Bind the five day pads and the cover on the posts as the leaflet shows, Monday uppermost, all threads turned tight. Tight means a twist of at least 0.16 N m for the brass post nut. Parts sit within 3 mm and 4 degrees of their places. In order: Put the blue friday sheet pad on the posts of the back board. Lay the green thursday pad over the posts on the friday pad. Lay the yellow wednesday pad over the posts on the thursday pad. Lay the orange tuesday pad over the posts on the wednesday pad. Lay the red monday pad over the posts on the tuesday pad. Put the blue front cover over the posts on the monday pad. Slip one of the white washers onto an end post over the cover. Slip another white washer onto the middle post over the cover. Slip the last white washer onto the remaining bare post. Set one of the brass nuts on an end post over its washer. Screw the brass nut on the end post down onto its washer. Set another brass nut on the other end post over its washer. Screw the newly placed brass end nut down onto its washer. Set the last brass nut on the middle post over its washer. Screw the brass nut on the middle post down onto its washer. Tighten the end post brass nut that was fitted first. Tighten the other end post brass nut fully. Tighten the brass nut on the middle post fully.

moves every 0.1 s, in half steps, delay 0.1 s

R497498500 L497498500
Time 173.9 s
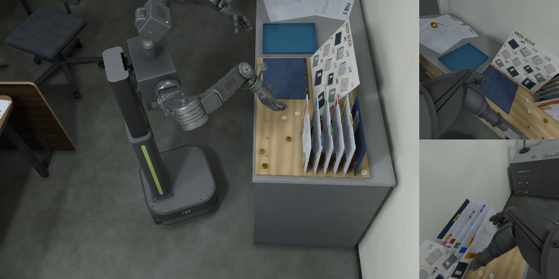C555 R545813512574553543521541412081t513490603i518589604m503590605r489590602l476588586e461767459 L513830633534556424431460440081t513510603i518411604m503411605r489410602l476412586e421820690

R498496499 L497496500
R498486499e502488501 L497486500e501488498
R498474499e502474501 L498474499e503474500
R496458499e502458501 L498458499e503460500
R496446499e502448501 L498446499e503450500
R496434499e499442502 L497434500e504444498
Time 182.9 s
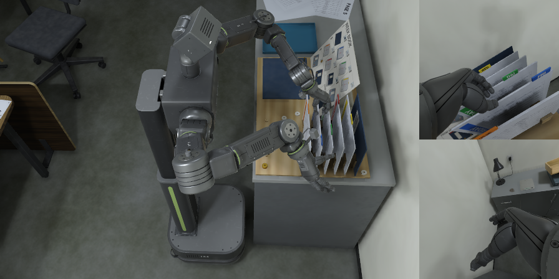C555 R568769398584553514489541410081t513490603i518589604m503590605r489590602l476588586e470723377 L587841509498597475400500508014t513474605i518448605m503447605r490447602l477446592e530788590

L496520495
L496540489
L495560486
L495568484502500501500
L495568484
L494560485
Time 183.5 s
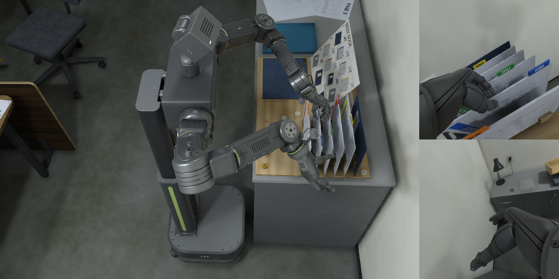C555 R568769398584553514489541410081t513490603i518589604m503590605r489590602l476588586e470723377 L587849507498597475400500508014t513474605i518448605m503447605r490447602l477446592e530792587

L495540491
hold
hold
L499500502
L499500502
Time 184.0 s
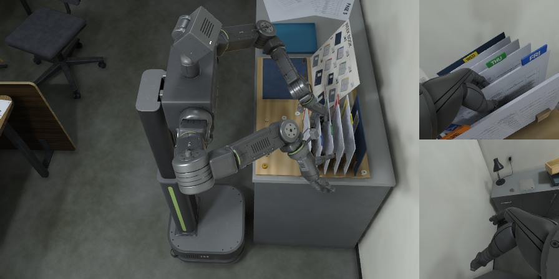C555 R568769398584553514489541410081t513490603i518589604m503590605r489590602l476588586e470723377 L586857505497597476400499508014t513474605i518448605m503448605r490447602l477446592e530797584

hold
Lt500494500i500504501m500505500r500505500l500505500
hold
Lt500494500i500505500m500506500r500505500l500505500
Lt500494500i500507500m500506500r500506500l500505500
Lt500494500i500507500m500506500r500505500l500505500
Lt500493497i500504498m500502498r500506500l500506500
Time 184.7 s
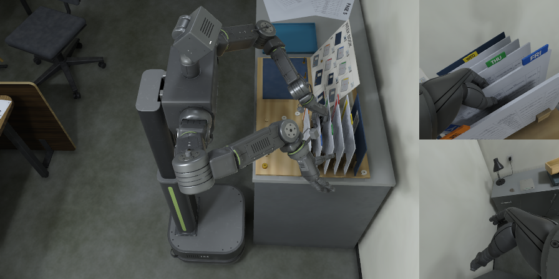C555 R568769398584553514489541410081t513490603i518589604m503590605r489590602l476588586e470723377 L586857505498597476400499508002t513468605i518453606m503453606r489453603l477452592e530797584

Lt502479490i499509495m500505496r501504498
Lt504467480i499515491m501508494r501506497l501502499
L496484502t505464478i499517491m501509495r501507497l501503499
L498458503r501506497e506476505
L499424502l502503499e509458512
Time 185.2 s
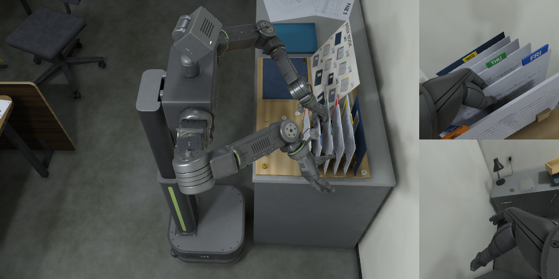C555 R568769398584553514489541410081t513490603i518589604m503590605r489590602l476588586e470723377 L586857505497597476400499509000t512466604i515456604m504455605r489455603l476455592e530797584

L497392500r501507497l502504499e510448513
L497370500r501506497e510442513
L497358500500498500500e510434513
L497354500e511432509
L497354500e511430506
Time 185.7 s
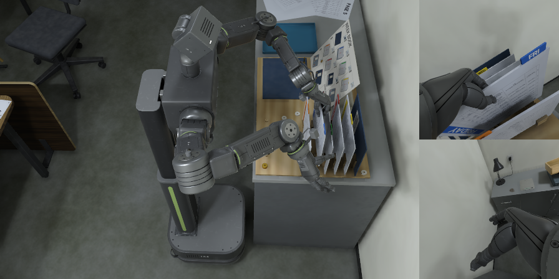C555 R568769398584553514489541410081t513490603i518589604m503590605r489590602l476588586e470723377 L586836505498597476400500508000t513465604i516455605m504455605r490456602l477458592e532786587

L497354500t503468480i501520490r500501500e510434500
L497354500e510432497
Re503498502 L492360507498504499500e499420507
L485372519495510496500e484428523
L472398539493520492500e461450551
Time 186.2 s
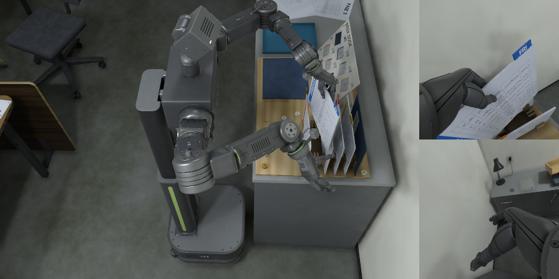C555 R568769398584553514489541410081t513490603i518589604m503590605r489590602l476588586e470723377 L586807505498597476400500508000t514464604i516454605m504455605r490458602l478459591e533772588

L458436561490532490500e438484571
L448468581490540487500e415514591
L439490595493544487500
L436500602495546486500
L431508606500548487500t501468480r500503499
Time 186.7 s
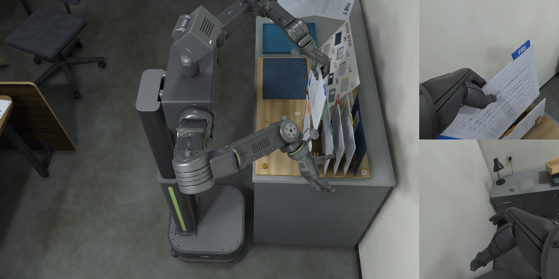C555 R568769398584553514490541410081t513490603i518589604m503590605r489590602l476588586e470722377 L578793517499596470405508529000t515464604i516453605m504455605r490458602l478459591e520768603

L428514609503548487500
L425522614509546489500
L423528615513544490500
L423536615518542493500
L425542614521540496500
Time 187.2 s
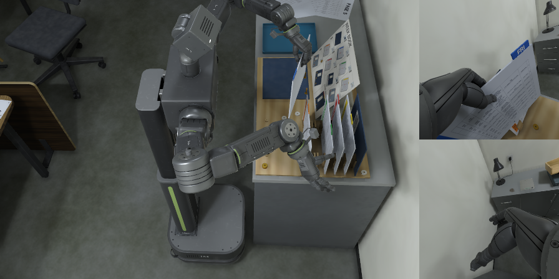C555 R568769398584553514489541410081t513490603i518589604m503590605r489590602l476588586e470722377 L564797540498597474420515559000t514464604i516453605m504455605r489459602l478459591e493769617

L427546610524536498500e404494517
L430552610528534499500e414496509
L430558607532534502500e424498504
L432562607536532503500
L435568604538532504500t500469481r501503499
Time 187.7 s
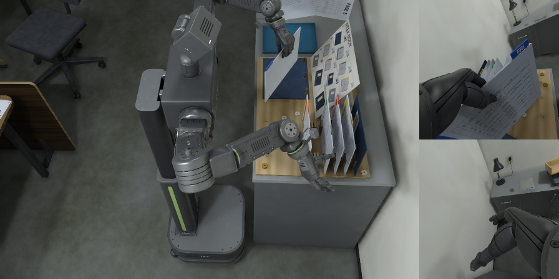C555 R568769398584553514489541410081t513490603i518589604m503590605r489590602l476588586e470723378 L549807563496600491438504579000t514464604i516453605m504455605r489459602l478459591e472767620

L440570600539530505500
L444572596541530506500
L449572589544530506500
L454572583544530506500
L460570575542530505500
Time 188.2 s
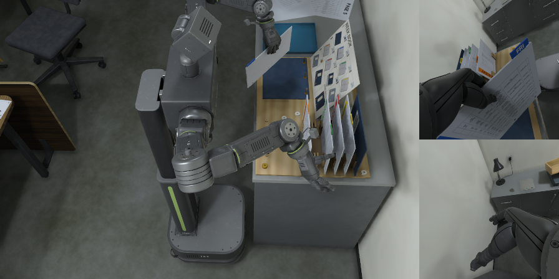C555 R568768398584553514489541410081t513490603i518589604m503590605r489590602l476588586e470723378 L537821584495598519457481588000t514464604i516453605m504455605r490458602l478459591e462765620

L463568570542530505500
L470566565542530505500t499469481m500508496r501504498
L475562559540532503500
L478560554540532501500e510504500
L482558549540534501500
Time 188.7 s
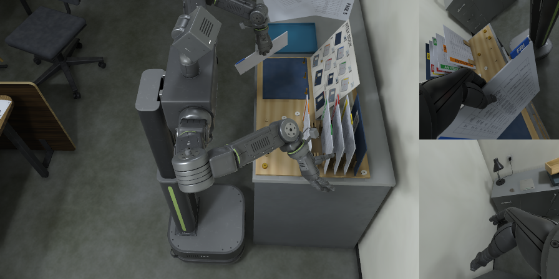C555 R568769398584553514489541410081t513490603i518589604m503590605r489590602l476588586e470723378 L531835600499589547477455586000t514464604i516453605m504455605r490458602l478459591e461764620

L486556545540534498500
L489552540538534497500
L493550535536536495500
L496548532535536497500
L500544530535538494500
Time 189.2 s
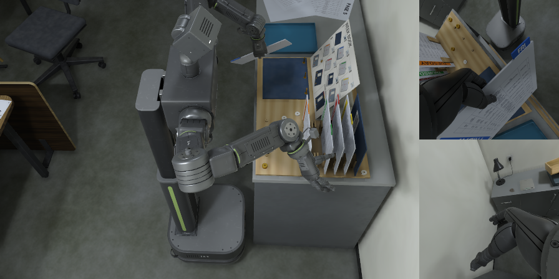C555 R568769398584553514489541410081t513490603i518589604m503590605r489590602l476588586e470723378 L529846610514573567495433574000t514464604i516453605m504455605r490458602l478459591e463764620

L502542527533538493500
L504538524532540492500
L507536521532540492500
L508532519529540492500
L511532516527540491500
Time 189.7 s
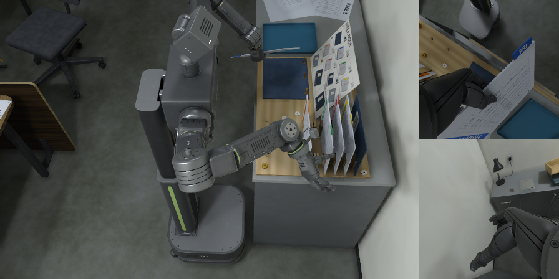C555 R568769398584553514489541410081t513490603i518589604m503590605r489590602l476588586e470723378 L531854616536555575510418556000t514465604i516453605m504455605r490458602l478459591e467766620

L515528514526542490500
L516526512526542490500
L517522511524544488500
L518520509523544487500
L521518506521544489500
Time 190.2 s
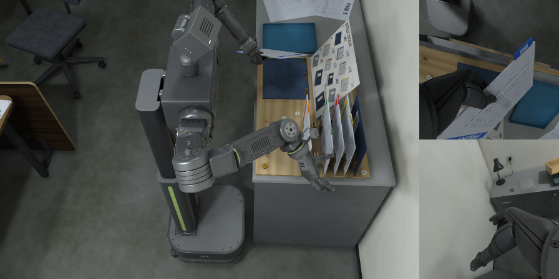C555 R568769398584553514489541410081t513490603i518589604m503590605r489590602l476588586e470723378 L535860619561539570518408535000t514465604i516453605m504455605r490458602l478459591e471768620

L522516504520544488500
L524514506520544488500
L525514504518544486500t498469481r500505497
L526512502517544488500
L529510502517544488500
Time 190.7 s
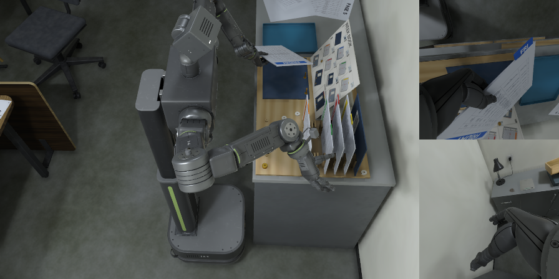C555 R568769398584553514489541410081t513490603i518589604m503590605r489590602l476588586e470723378 L542864620583524551518403516000t514465604i516453605m504455605r490459602l478459591e473770620

L530506500517546488500
L530506500514546488500
L526512500513540490500
L518524499509530492500
L511526496506518495500
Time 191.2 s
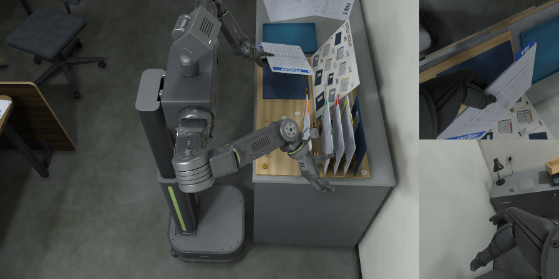C555 R568769398584553514489541410081t513490603i518589604m503590605r489590602l476588586e470723378 L549865620596512524512401500000t513465604i516454605m504455605r489459601l478459591e476773620

L505518496
L500506497501504498500
hold
hold
hold
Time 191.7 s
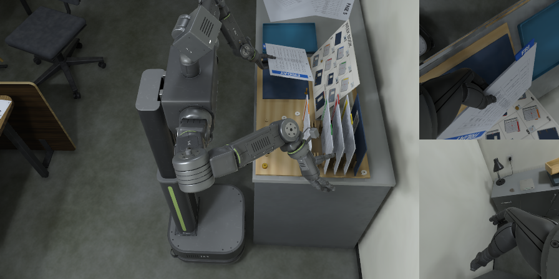C555 R568769398584553514489541410081t513490603i518589604m503590605r489590602l476588586e470723378 L550869620598510516510401497000t513465604i516454605m504455605r489459601l478459591e478776620

L498498499t502469482
hold
hold
Lt501469481
Lt500469481
